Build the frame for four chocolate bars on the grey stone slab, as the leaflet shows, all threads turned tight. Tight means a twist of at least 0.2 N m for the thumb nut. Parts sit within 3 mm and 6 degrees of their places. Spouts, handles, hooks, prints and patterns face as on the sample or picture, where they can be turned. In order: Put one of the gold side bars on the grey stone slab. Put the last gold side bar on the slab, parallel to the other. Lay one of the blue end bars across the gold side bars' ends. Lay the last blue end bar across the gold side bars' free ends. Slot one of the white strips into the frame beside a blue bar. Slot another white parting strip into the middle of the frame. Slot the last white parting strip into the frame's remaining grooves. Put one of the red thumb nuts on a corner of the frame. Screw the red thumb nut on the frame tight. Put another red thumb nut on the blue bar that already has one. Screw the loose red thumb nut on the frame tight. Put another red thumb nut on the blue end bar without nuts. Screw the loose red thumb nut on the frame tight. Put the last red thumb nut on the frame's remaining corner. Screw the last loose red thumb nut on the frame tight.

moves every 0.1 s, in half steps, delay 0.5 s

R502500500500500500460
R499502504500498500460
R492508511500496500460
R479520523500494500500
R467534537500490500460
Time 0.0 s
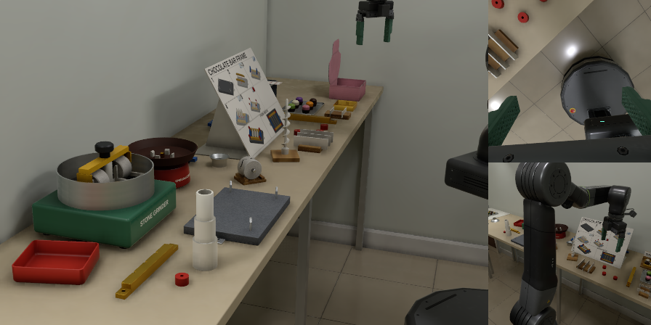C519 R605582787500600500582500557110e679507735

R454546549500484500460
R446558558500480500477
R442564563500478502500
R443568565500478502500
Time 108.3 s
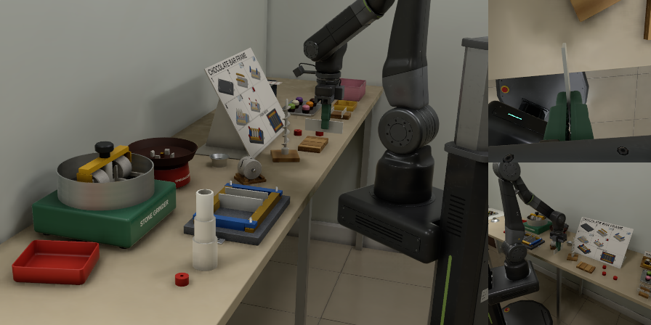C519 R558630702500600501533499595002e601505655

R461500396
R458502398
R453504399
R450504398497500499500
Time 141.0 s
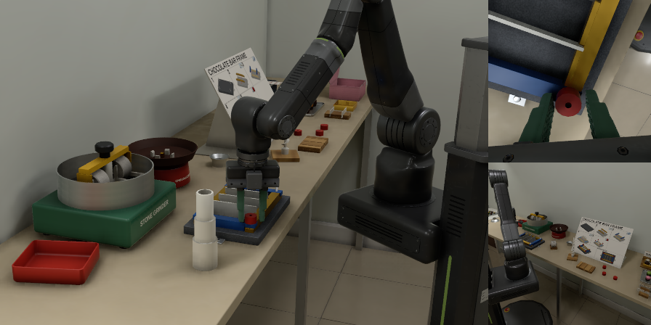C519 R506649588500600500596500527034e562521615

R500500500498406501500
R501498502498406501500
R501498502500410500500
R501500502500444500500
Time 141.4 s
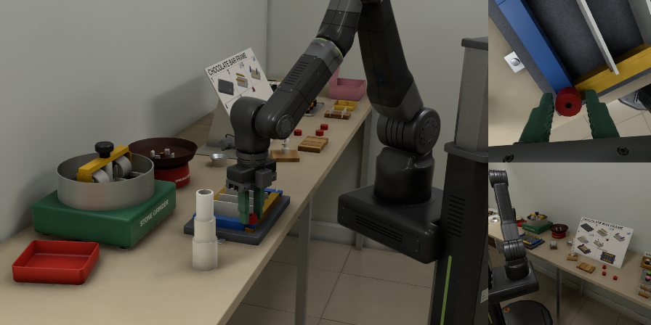C519 R507649588500600500554500584034e562521615

R501500502500480500500
hold
R499498503500500500466
hold
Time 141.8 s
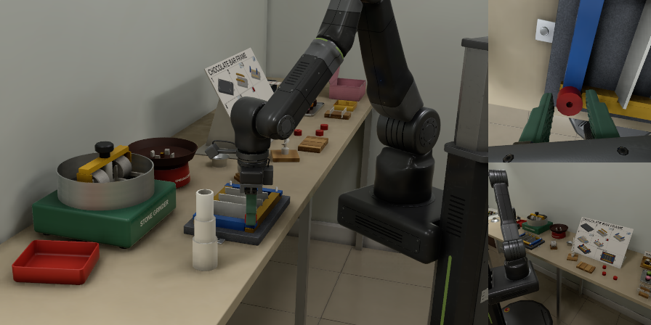C519 R507649588500600500487500599034e562521615

hold
hold
hold
hold
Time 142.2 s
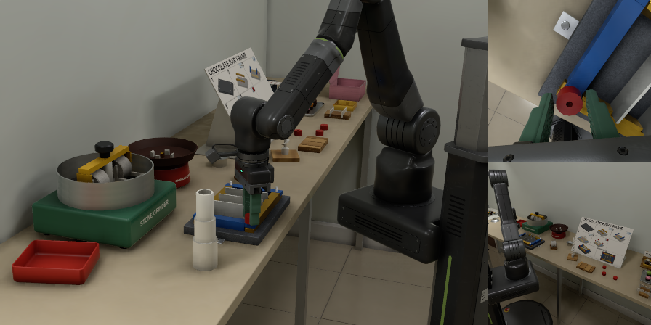C519 R507649588500600500470500595034e562521615

R501498502500506500500
R501498502500538500500
R501498502500574500500
R501498502500590500500
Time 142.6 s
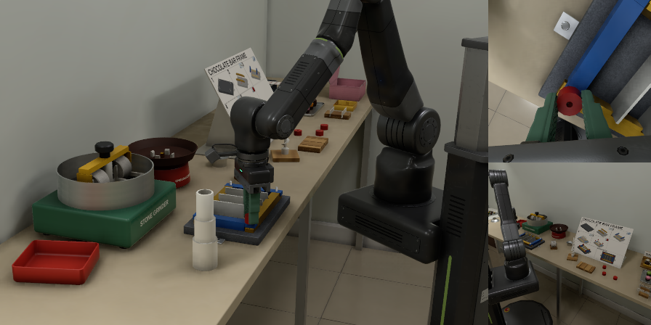C519 R506649587500600500470500595025e562521615

R501498502500594500500
R501498502500594500500
R502498503500592500500
R501498504500592500500
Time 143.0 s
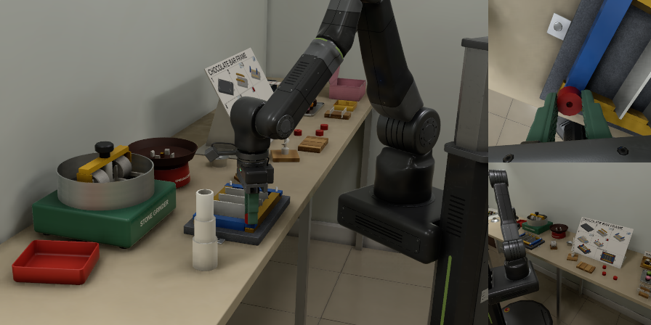C519 R506649587500600500498500600025e562521615

R501498504500594500500
R502498503500596500500
R502498503500596500500
R502498503500596500500
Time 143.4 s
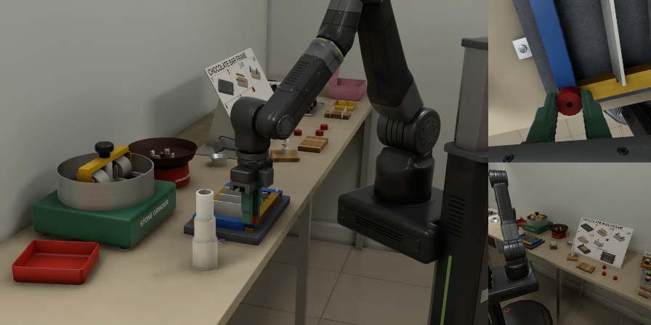C519 R506649587500600500562500578025e562521615

R502500503500590500500
R502500503500556500500
R502500503500520500500
hold
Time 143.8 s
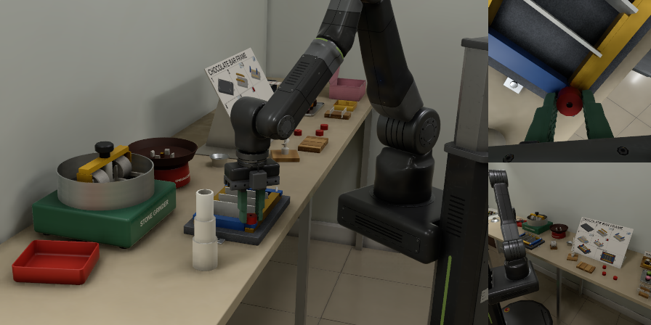C519 R506649587500600500598500521027e562521615

hold
R501500502499530498500
R501500502499554498500
R501500502500542500500
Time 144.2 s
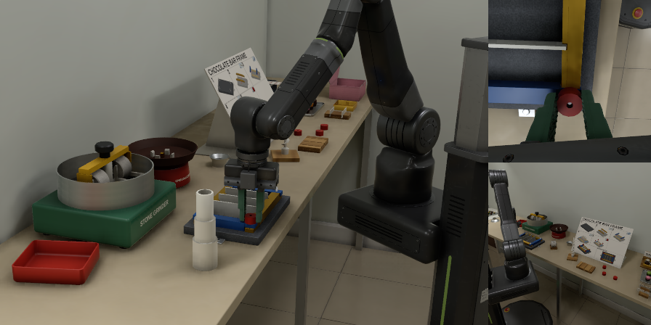C519 R506649588500600500598500478025e562521615

hold
R501498502500506500500
hold
hold
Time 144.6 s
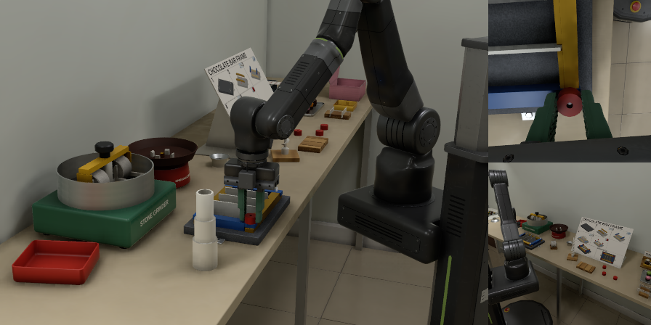C519 R506649588500600500592500460026e562521615

R501498502500502500512
hold
hold
hold
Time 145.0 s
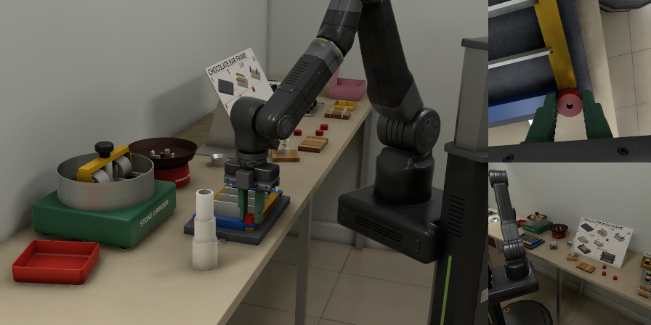C519 R506649588500600500589500454026e562521615

R501498502
R501488502
R501474502
R504450507500498500500
R510432518500494500503
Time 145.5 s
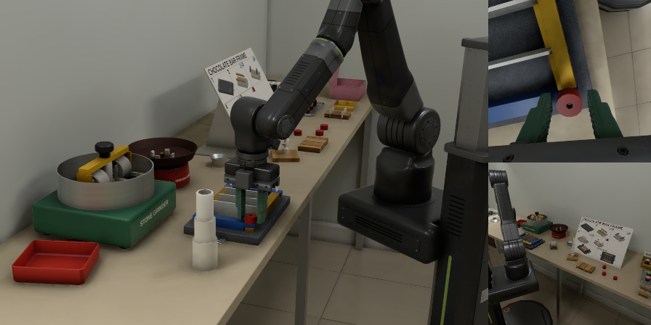C519 R506649588500600500588500453038e562521615

R524434549498488501500
R538446578500482500500
R549460593500478500500
R552470598500474500500
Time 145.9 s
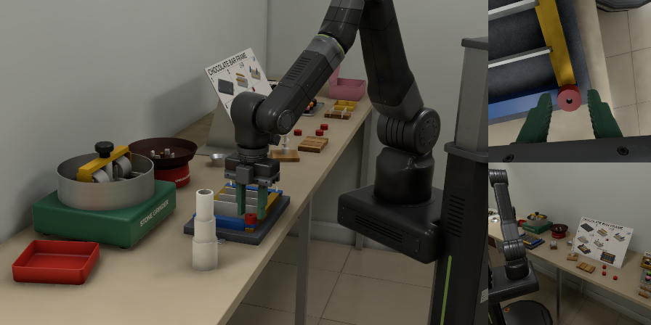C519 R507643588500600501589500454038e565519618

R551474601500474500500
R550474602502476499500
R550476602502476499500
R548476603502474499500
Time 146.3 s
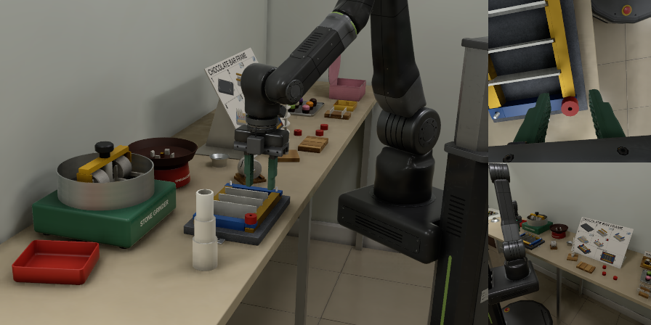C519 R514631602499600500594500465041e577511631

R545478605502474499500
R541482607500474500500
R540486608500474500500
R535488609503476501500
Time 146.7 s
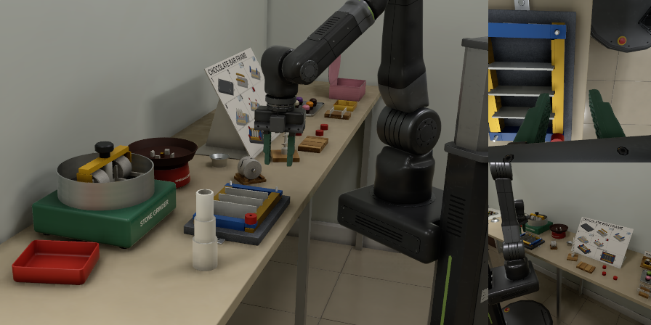C519 R525626624500600500599500483041e592506645

R531492610503476501500
R528494612502474499500
R526496613502474499500
R523498615503474501500
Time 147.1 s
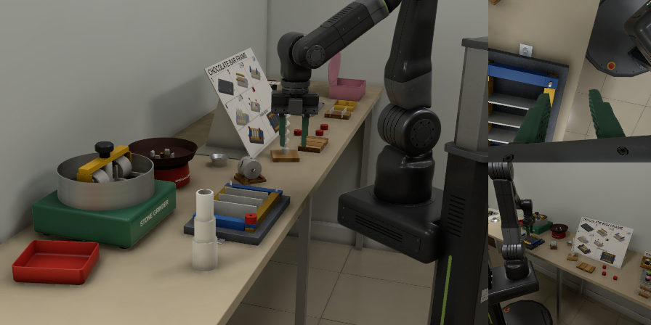C519 R534622647500600499600500503041e606505653

R523500615503476501500
R521500616502476499500
R520500615502474499500
R521500616504474499500
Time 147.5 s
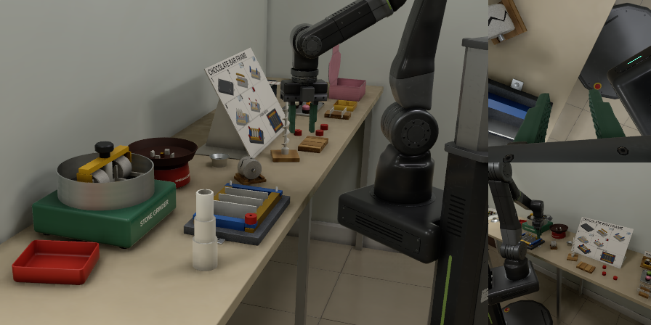C519 R541620670500600499598501522041e612505652

R521500616504476499500
R521500616502476499500
R521500616502474499500
R521500616502474499500
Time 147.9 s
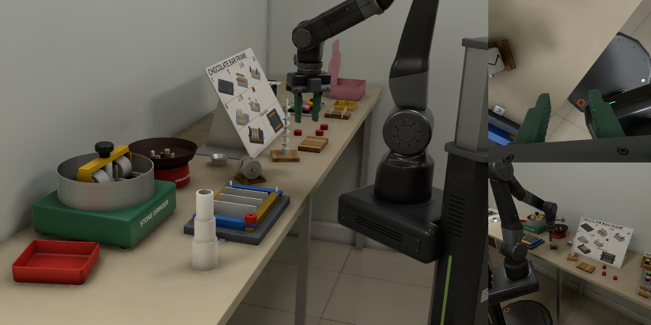C519 R545620694500600499592501540041e605505652

R521500616502474499500
R518504616503476501500
R515510615503474501500
R511516616502474499500
